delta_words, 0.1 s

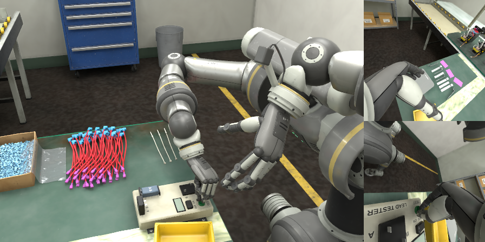R 52 656 693, -20 94 -29, 82 0 -58, 0, tips 13 32 104, 14 44 105, 5 37 62, -8 34 55, -18 33 50. L 70 342 463, -73 63 27, -2 -42 91, 81, tips 13 10 103, 18 -89 104, 3 -89 105, -11 -90 102, -24 -88 86. Camera 706, 0 51 86, 100 0 0

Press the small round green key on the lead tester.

R down 3 tipaway 0t500500500i499506502m500500500r500500500l500500500 L left 1
